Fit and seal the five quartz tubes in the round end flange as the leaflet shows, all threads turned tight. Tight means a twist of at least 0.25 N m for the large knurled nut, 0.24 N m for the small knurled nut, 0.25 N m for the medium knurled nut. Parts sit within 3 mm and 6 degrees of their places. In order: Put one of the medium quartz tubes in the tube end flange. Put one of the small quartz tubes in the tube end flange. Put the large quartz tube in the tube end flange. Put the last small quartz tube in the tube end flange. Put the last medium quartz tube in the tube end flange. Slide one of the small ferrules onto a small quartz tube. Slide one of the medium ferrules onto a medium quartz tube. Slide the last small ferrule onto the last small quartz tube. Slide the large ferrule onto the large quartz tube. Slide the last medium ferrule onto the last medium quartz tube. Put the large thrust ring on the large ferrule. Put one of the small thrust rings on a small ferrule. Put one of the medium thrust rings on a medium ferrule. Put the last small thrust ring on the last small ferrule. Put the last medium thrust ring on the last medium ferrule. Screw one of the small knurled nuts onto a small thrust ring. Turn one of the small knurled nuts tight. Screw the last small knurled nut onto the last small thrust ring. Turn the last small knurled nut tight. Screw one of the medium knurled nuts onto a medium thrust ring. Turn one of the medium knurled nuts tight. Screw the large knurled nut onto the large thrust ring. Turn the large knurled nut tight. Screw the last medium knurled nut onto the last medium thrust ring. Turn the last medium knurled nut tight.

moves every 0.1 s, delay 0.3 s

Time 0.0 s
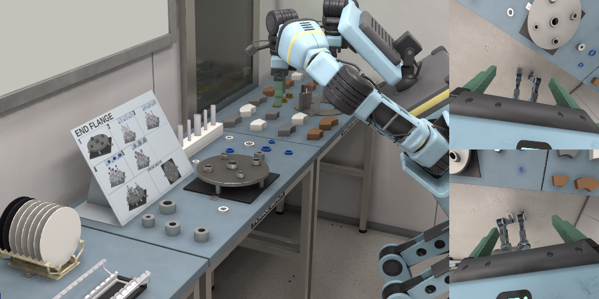C522 R589652794500600500516500599110e619634854 L540647711500600501516499599110e576622650

hold
R500498500 L500498500
R501493500e504490500 L501492500e494504501
R501486500e506483500 L501485500e491503502
R501480500500500501500e505479499 L501480500e493495503
R500476500e503478498 L501476500e499486504
R500473500e503476497 L500473500500500501500e503479504
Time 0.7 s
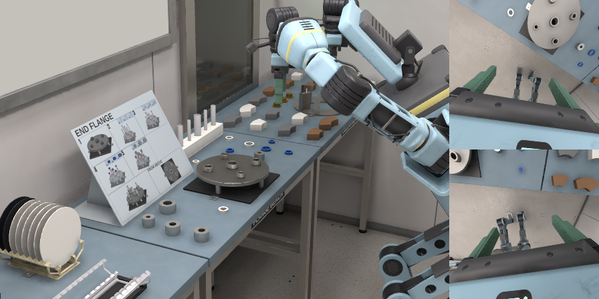C522 R589649794500600500516500599110e619633853 L540644711500600501516499599110e575623650

R500475500e503477497 L500475500e504478504
R500479500e503479498 L500479500e503480502
R500481500e503480499 L500481500e503480502
R500480500e503480498 L499480500e504479502
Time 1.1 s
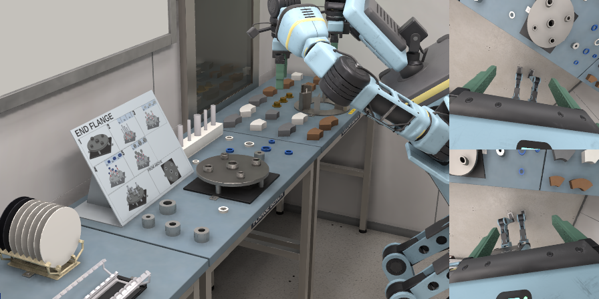C522 R589639794499600500517500599110e621623853 L540634711499600501516499599110e574617652

R500481499e502480498 L500481500e503480502
R500480499e502480498 L500480500e503480502
R500479500e502480499 L500479500e503480502
R500479501e503479499 L500479500e503479502
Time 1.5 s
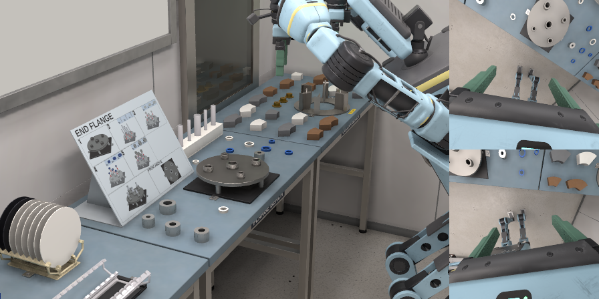C522 R589630794499600500516500599110e622613852 L540625711499600501516499599110e575608653

R500479500e503479499 L500480501e503479502
R499479500e502479498 L500480501e503479502
R499482500e503480499 L499482500e503480502
R499487500e503483500 L498487500e502483500
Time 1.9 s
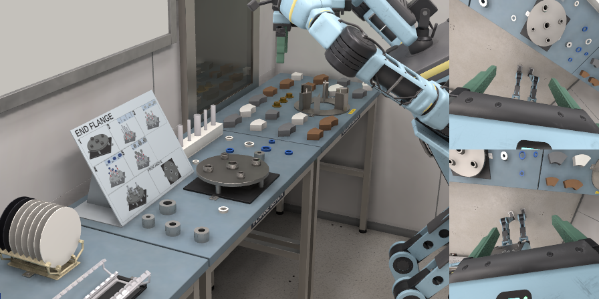C522 R589621794499600500516500599110e623605851 L540615711499600501515499599110e577599654

R499494500e502489501 L499494500500500499500e500490499
R499498501500500499500 L499499500
hold
hold
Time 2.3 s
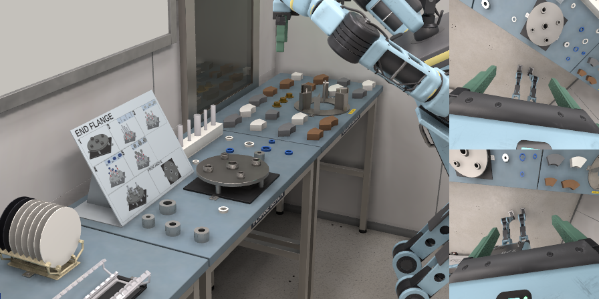C522 R589614794499600500516500599110e624596851 L540609711499600501516499599110e578591654

hold
hold
B502501500
B508504498
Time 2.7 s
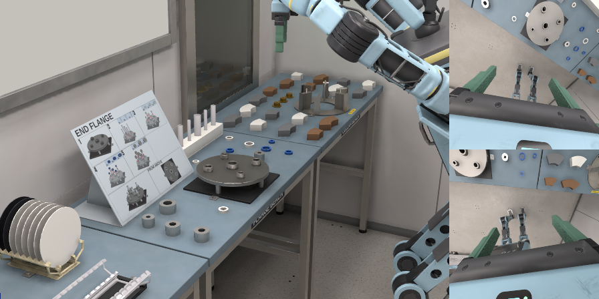C522 R589614794500600500516500599110e624595851 L540609711500600501516499599110e578590654

B518508496
B529513494
B538517493
R496501499 B546521491
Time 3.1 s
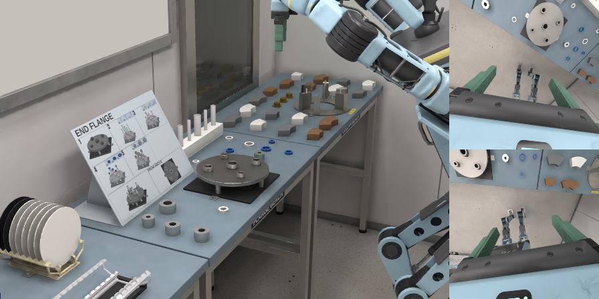C522 R588613794500600500517500599110e623595851 L538609711499600501516499599110e576590654

B552523490
B557525489
B560527488
B561527487
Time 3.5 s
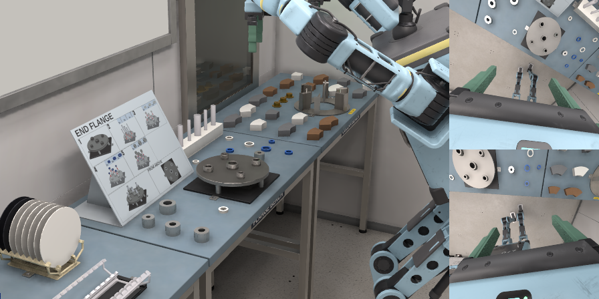C522 R570614791500600500519500598110e610595847 L519609709500600501518499598110e558590652

B560526488
B557525489
B553524490
B547521490
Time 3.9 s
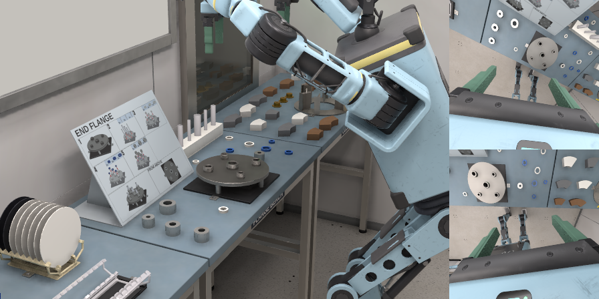C522 R544614787500600500523500597110e587595842 L490609707500600501522499598110e528590649

B540518492
B531514494
B521510496
B511505497
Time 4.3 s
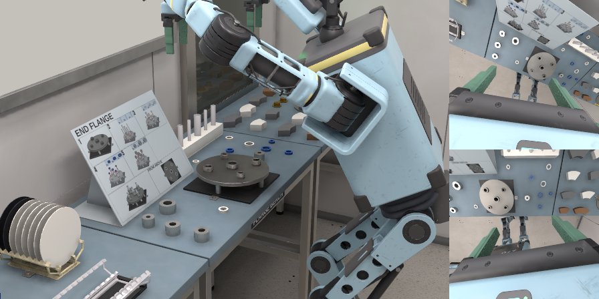C522 R522614785500600500526500597110e566595839 L466609707500600501525499597110e501590647

hold
hold
hold
hold
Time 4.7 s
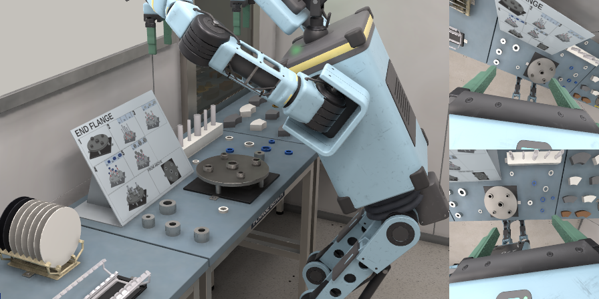C522 R514614784500600500527500596110e557595837 L457609707500600501526499597110e489590647

hold
hold
hold
hold
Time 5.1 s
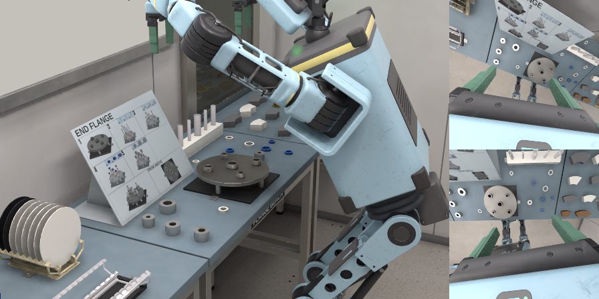C522 R515614785500600500527500596110e557595837 L458609707500600501526499597110e490590647

R498504505500500500460
R495510511500500500460
R492520520499500500460
R489530528499500500460
R487538532500500500463e514520516
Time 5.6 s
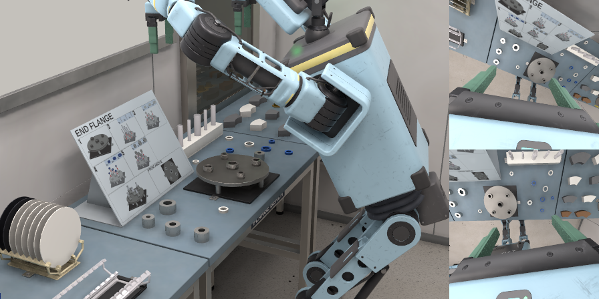C522 R515614785500600500527500596103e557596838 L458609707500600501526499597110e490590647

R486541533e518516515
R486540533e516519514
R486541534e512524513
R486542534e510524511
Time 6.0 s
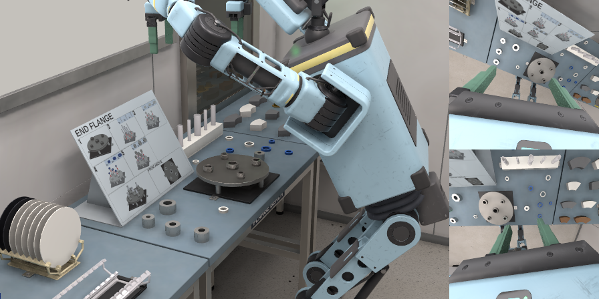C522 R511627796500600500527500596046e561604844 L458609707500600501526499597110e490590647

R486541534e510520509
R486542534e510519508
R486541534500500501500
R486541534
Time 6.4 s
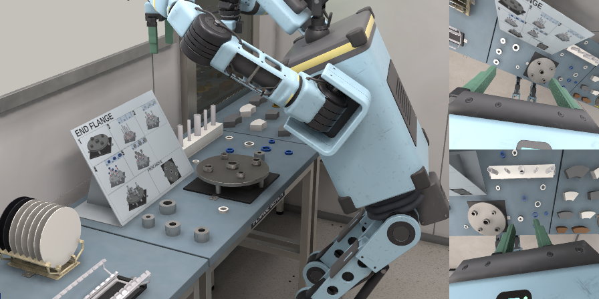C522 R505644811500600500527500596038e567613849 L458609707500600501526499597110e490590647

R486540534
R486541534
R486541534
R486539532
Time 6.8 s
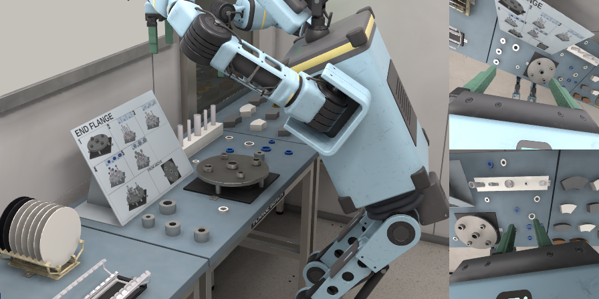C522 R499663826500600500527500596038e569621852 L458609707500600501526499597110e490590647

R486537530
R490531522
R494523513
R497511506
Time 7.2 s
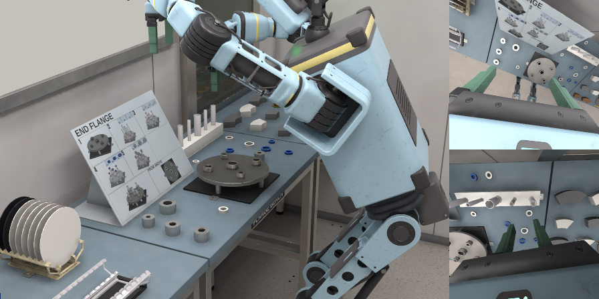C522 R493681841501600500527500596038e568628852 L458609707500600501526499597110e490590647

R499503501
hold
hold
hold
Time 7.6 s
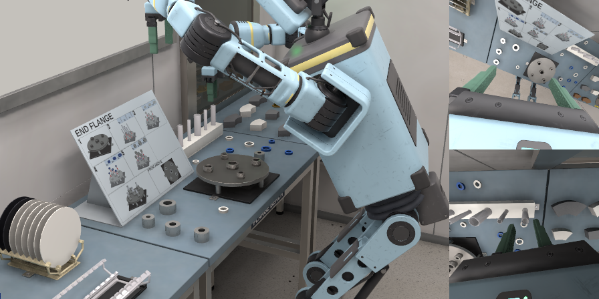C522 R490691848501600500527500596038e566632852 L458609707500600501526499597110e490590647

R501507501
R502515501
R502521501
R501523501500500501500
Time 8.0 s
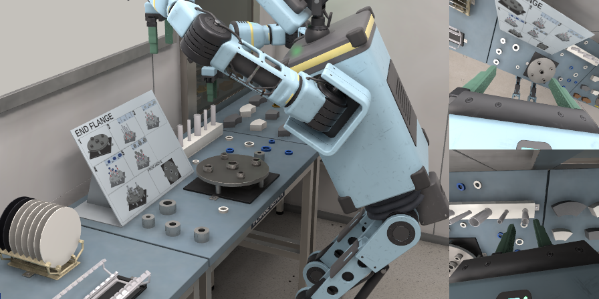C522 R490691848500600500527500596038e566632852 L458609707500600501526499597110e490590647

R500522501
R500517500
R499509499
hold
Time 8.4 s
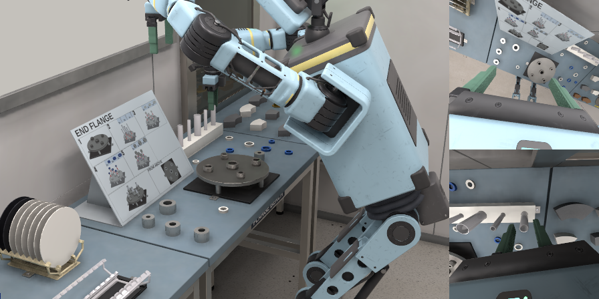C522 R491700848500600500527500596038e567635852 L458609707500600501526499597110e490590647

R500500500
R500500500500500500476
hold
R500500500
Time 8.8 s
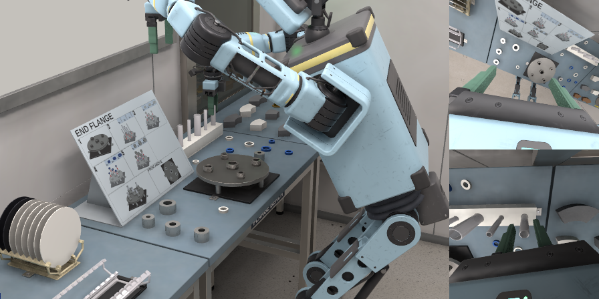C522 R491704848500600500527500596038e566636852 L458609707500600501526499597110e490590647

hold
R500498500
R500490500
R500480500
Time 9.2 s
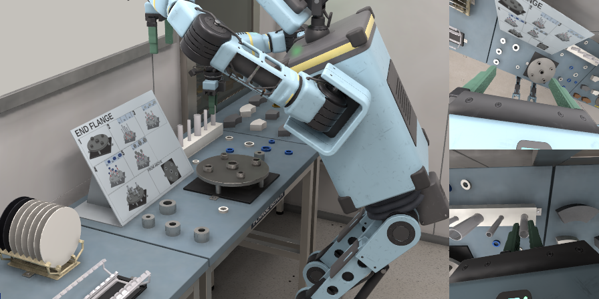C522 R491704848500600500527500596017e566636852 L458609707500600501526499597110e490590647

R500471500
R501465499e503486501
R503460494e504484501
R505459486e502484500
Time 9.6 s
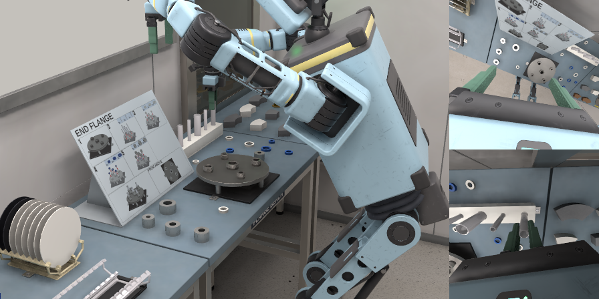C522 R491698848500600500527500596017e567635852 L458609707500600501526499597110e490590647

R510466472
R515478458
R518488449
R519494447499500499500
